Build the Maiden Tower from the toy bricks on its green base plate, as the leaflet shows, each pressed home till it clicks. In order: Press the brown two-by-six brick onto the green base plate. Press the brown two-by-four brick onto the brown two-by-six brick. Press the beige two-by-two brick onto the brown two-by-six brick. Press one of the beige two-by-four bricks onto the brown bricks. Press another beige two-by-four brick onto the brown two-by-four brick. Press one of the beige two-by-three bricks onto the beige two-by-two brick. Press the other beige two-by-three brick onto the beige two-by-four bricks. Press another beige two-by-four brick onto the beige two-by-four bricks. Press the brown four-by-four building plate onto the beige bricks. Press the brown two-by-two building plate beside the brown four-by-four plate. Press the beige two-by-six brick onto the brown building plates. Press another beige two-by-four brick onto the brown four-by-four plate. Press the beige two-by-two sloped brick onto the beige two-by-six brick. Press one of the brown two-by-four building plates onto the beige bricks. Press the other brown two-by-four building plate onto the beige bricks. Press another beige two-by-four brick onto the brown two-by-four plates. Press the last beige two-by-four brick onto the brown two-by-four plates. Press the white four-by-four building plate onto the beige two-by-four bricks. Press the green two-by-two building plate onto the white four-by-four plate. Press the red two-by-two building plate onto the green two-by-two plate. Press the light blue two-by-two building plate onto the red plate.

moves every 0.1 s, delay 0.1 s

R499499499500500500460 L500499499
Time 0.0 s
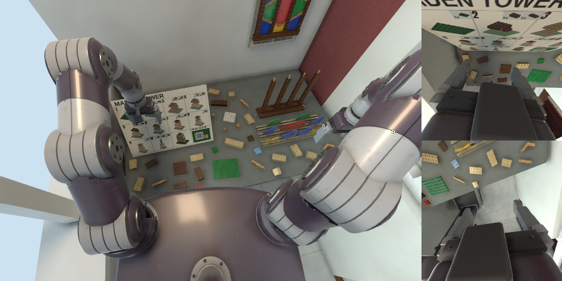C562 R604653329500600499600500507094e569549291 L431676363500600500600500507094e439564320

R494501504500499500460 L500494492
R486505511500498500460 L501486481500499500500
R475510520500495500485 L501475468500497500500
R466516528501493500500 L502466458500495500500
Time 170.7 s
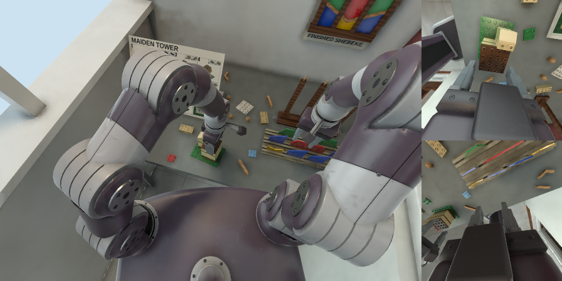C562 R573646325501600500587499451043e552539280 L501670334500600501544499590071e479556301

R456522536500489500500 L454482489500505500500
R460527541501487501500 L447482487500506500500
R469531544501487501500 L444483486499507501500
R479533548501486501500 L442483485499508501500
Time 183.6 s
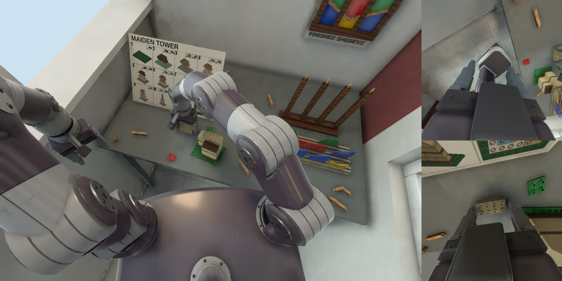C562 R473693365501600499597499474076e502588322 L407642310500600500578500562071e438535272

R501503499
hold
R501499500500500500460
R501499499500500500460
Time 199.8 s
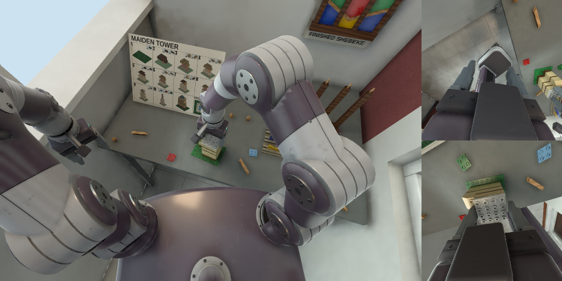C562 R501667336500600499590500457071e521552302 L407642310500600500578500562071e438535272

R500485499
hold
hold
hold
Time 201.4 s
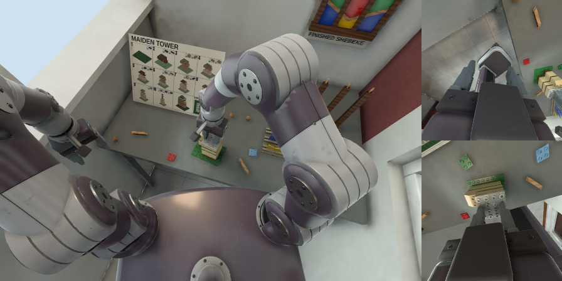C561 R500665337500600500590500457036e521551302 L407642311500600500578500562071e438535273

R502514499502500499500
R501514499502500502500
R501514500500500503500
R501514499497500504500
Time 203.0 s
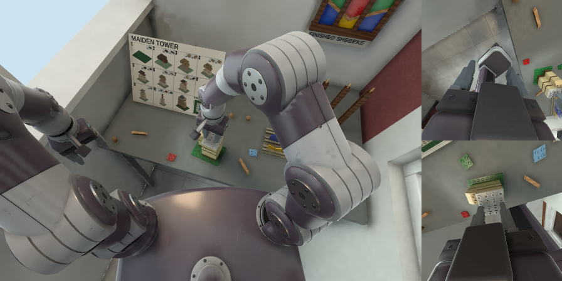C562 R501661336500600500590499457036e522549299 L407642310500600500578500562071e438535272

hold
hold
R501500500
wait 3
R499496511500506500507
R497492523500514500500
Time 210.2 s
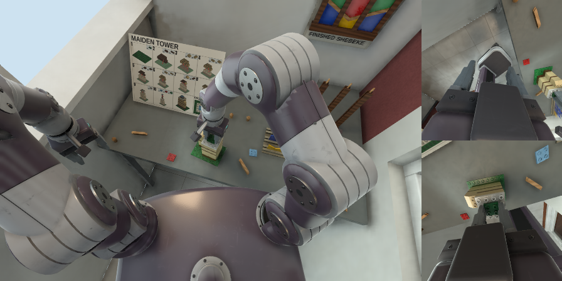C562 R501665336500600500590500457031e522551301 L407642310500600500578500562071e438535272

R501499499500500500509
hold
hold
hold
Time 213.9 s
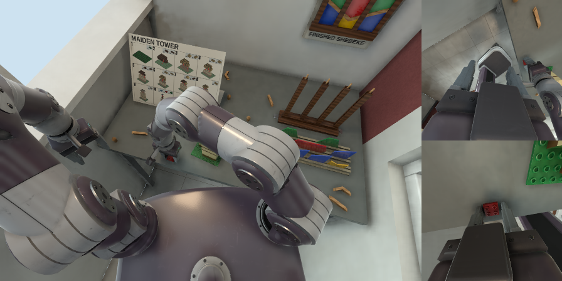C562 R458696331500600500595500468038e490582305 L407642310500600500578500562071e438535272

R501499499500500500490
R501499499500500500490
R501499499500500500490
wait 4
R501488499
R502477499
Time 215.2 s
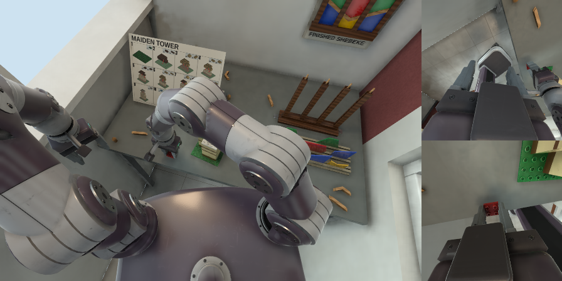C562 R460685331499600500594501467031e494573304 L407642310500600500578500562071e439535272

R538456504500503499500
R541455505500503499500
R544457504499504499500
R546460505499504499500
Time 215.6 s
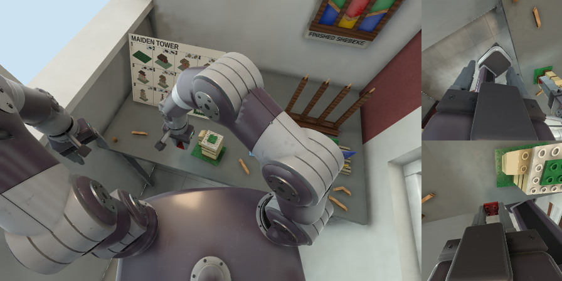C562 R474667333499600501593501463031e507557300 L407642310501600500578500562071e438535272

R546467505500504498500
R545476505500503498500
R538494504500502499500
R528509504500502499500
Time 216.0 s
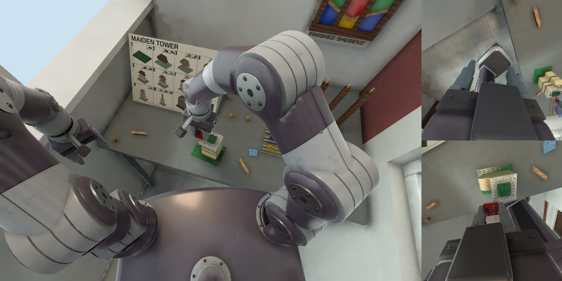C562 R493654335499600501591501459031e521546295 L407642310501600500578500562071e438535272

R516516503
R508516501
R503509500
hold
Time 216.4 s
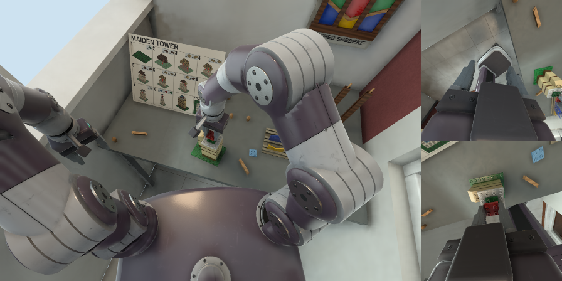C562 R501659336500600500590500457031e523548298 L407642310500600500578500562071e438535272

hold
hold
R501503499
R501507499
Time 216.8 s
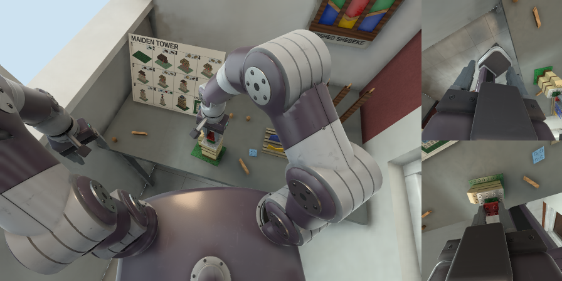C562 R501660336500600501590500457031e523548298 L407642310500600500578500562071e438535272

R501507499
R501505500
R501504500
R500504499
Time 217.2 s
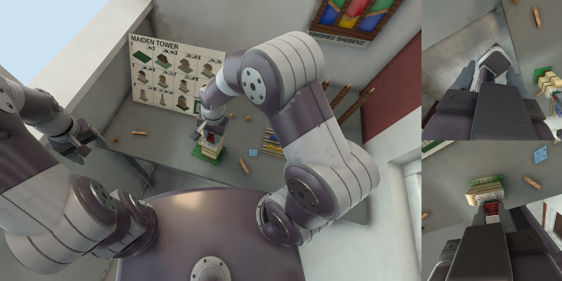C562 R501663336500600500590500457031e522549299 L407642310500600500578500562071e438535272

R500505499
R501507499
R501508499
R501508499
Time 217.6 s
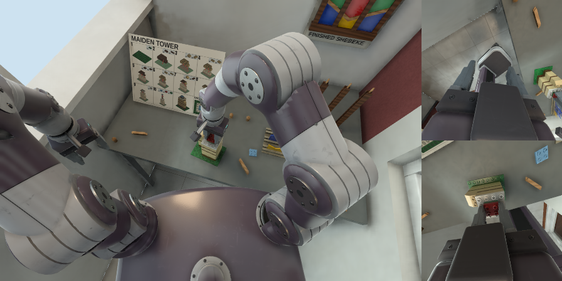C561 R501664337500600501590500457031e522550301 L407642310500600500578500562071e438535273

hold
hold
R501504499
R501501499
R501500499
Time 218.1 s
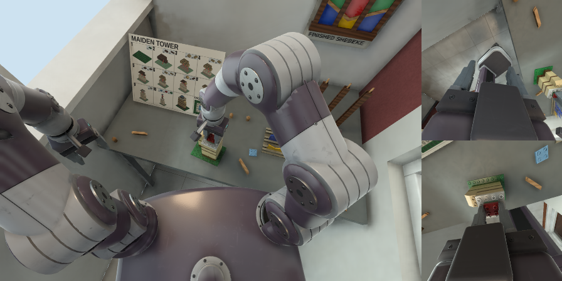C561 R501664337500600500590500457031e522550301 L407642310500600500578500562071e438535273

hold
hold
R500500499500500500515
R500500499500500500508
hold
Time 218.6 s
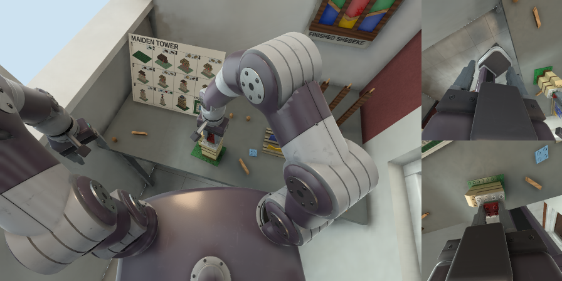C562 R501664336500600500590500457031e522550300 L407642310500600500578500562071e438535272

hold
hold
hold
R504490499 L513495501500503500472
R510481497501501500500 L527491504500507500500
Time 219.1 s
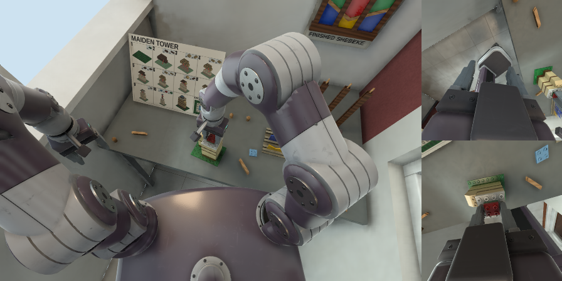C562 R501664336500600500590500457039e522550300 L407642310500600500578500562071e438535272

R526479494501503500500 L543491506501513500500
R543484491500505500500 L555494508501518500500
R556487489499507500500e530489480 L562499510500522500500
R562488488499509499504e530488480 L564502510500525499500
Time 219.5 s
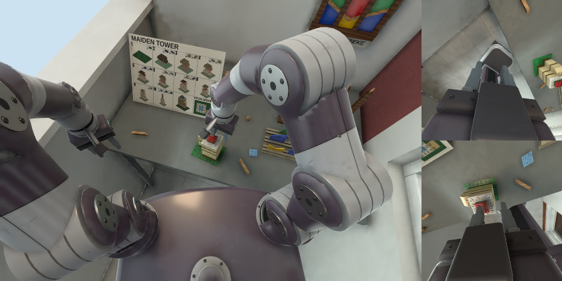C562 R511657334499600501589501454039e529544294 L423639314499600500588500548043e445534268

R564489486500510499500 L564505510500528498500
R564489484500512499500 L564506510500531498500
R563491482499513498500 L563508511500533498500
R562491480499513498500 L563509511500534498500
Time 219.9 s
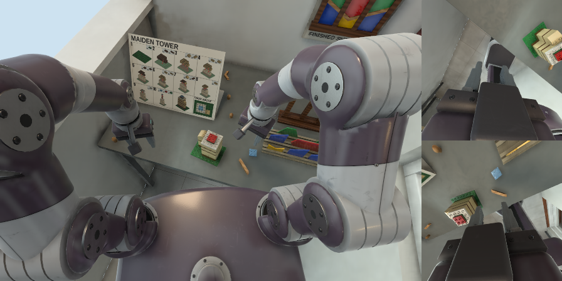C562 R536652329498600501581502441043e542539285 L449641318499600500599501510043e450534270

R561492477500513498500 L562511510500535498500
R562491474500513498500 L563512510500537498500
R560492471499512498500 L562513510500537498500
R559492469498512498500 L562515511500537498500
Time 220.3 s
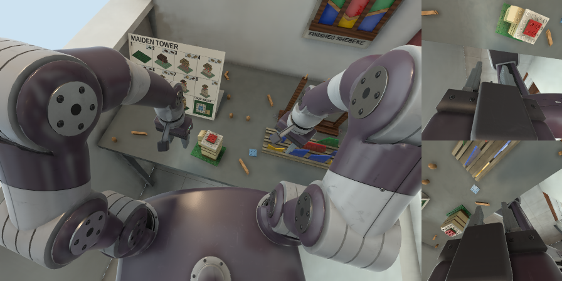C562 R561648320498600502568502427043e548537276 L475645323499600500592501461043e458537280

R557492468499512497500 L561517511501536498500
R556492466499511497500 L561519510501536498500
R553493465498509498500 L560520510500535498500
R547495468498507498500 L559522510500534498500
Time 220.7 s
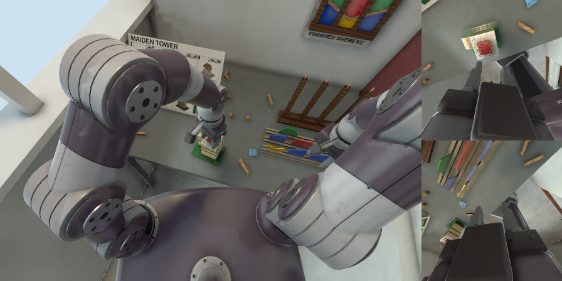C562 R585645306499600502555502417043e552536272 L500653328499600500560501420043e473544289

R537496475499505498500 L557525510500532499500
R526497482499504498500 L556528510500530499500
R514498490 L553532509501527498500
L548536508501524498500
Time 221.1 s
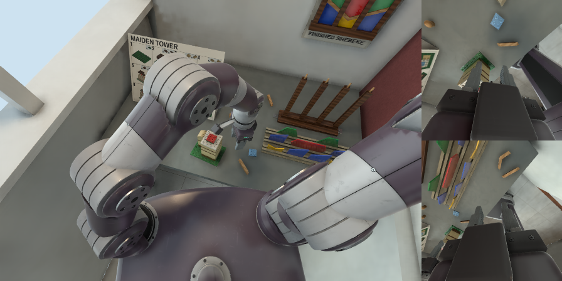C562 R601643296500600502548501412043e557536271 L525663333498600499517500401043e490558297

L539538507501519498500
R499500499499500500500 L529537505501514498500
L517529503501509498500
L508520501500505499500
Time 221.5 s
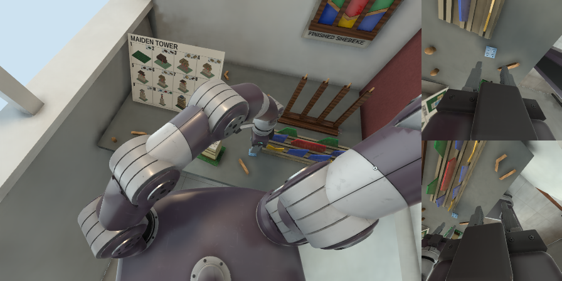C562 R602643295501600500548500412043e558536271 L541679336499600500489500401043e502575302

L502510500500502499500
L500503500501501499500
hold
hold
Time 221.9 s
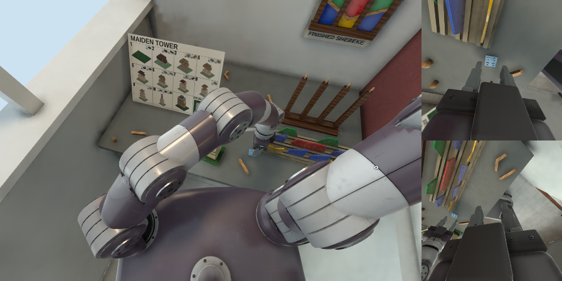C562 R602643295501600500548500412043e558537271 L544684336500600500484500401043e504580303

hold
hold
R498498499
R497498500 L498499500
hold
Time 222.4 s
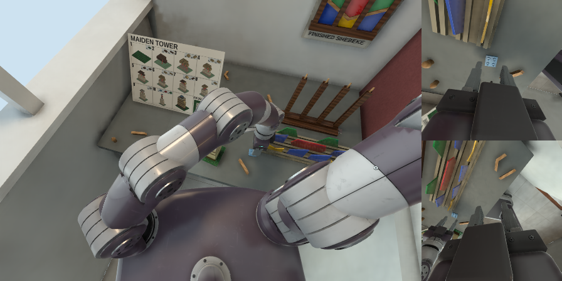C562 R602643295500600500548500412043e558536271 L544684336500600500484500401043e504580303

hold
hold
L498510500500499500500
L497520501500498500500
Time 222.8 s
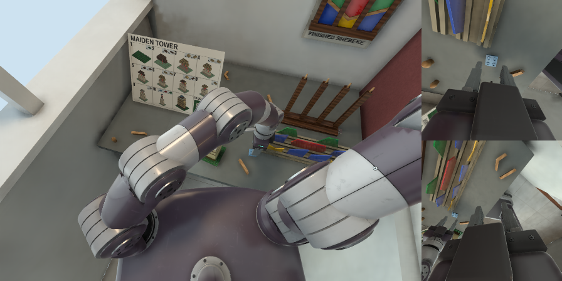C562 R602643295500600500548500412043e558536271 L543685337500600500484500401043e504580303

L497523501
L499519500
L499513499
L499508499
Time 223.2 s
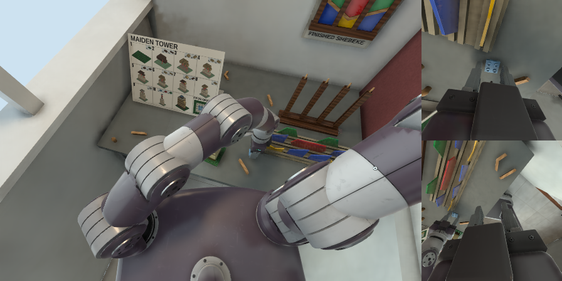C562 R602643295501600500548500412043e558536271 L543694337500600500486500401043e505586305

hold
hold
hold
L499499499500500500460
L499499499500500500460
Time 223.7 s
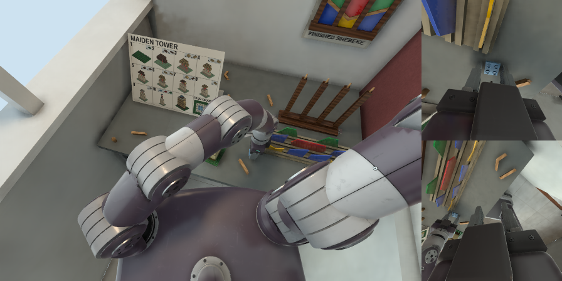C562 R602643295500600500548500412043e558536271 L543695337500600500486500401043e506588305

L499500500500500500462
hold
hold
hold
L499487499
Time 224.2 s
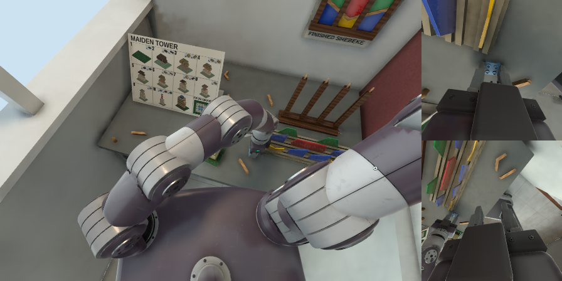C562 R602643295500600500548500412043e558536272 L543695337500600500486500401031e506588305

L498474499500499500500
L492467499500495500500
L483467499500488500500
R499499499 L471460499500476500500
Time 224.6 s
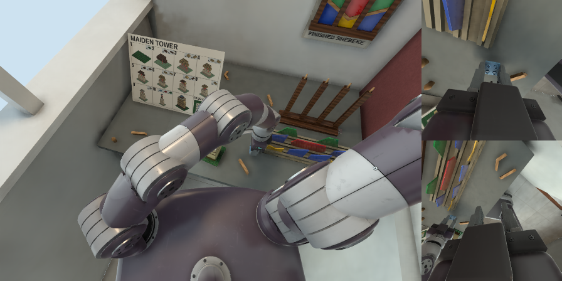C562 R602643295500600500548500412043e558536271 L541687337500600500489500401031e503581304

L461455499499464500500
L455453499499456500500
L453456499499452501500
L450459499499452501500
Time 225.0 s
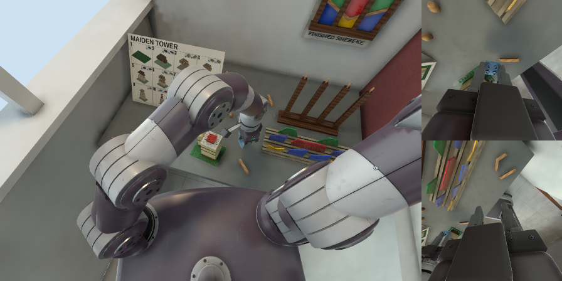C562 R602643295500600500548500412043e558536271 L527669337501600501535500406031e492563301

L450464499499456501500
L454476499499465501500
L461489499499475501500
L474503499499485501500
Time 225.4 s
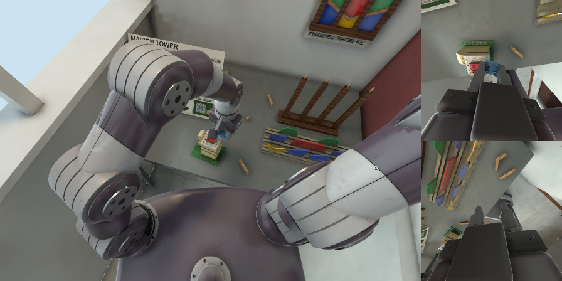C562 R602643295500600500548500412043e558536272 L507655336501600501583499444031e477549295

L486511500500492501500
L495510500
L498504500500499500500
hold
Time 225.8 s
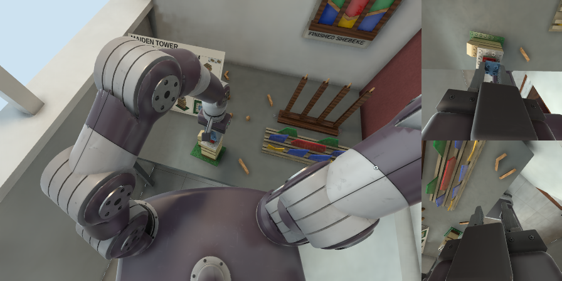C562 R602643295500600500548500412043e558536271 L500658336500600500590500456031e475549296

hold
L495500500
L493502501
L494503501
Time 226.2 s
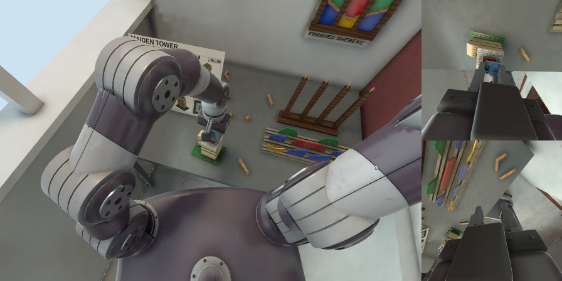C562 R602643295500600500548500412043e558536272 L500658336500600500590500457031e474549297

L497503500
L499503499
L499503499
L499504500
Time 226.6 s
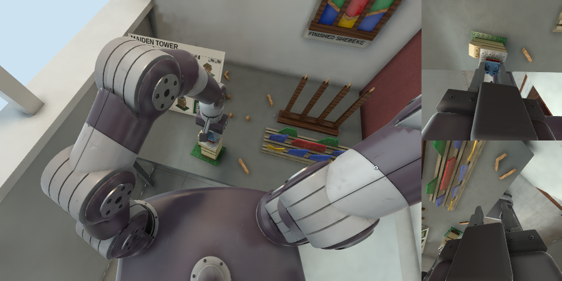C562 R602643295500600500548500412043e558536272 L499660336500600500590500457031e474550297

L499505500
L499505499
L499507499
L499509499
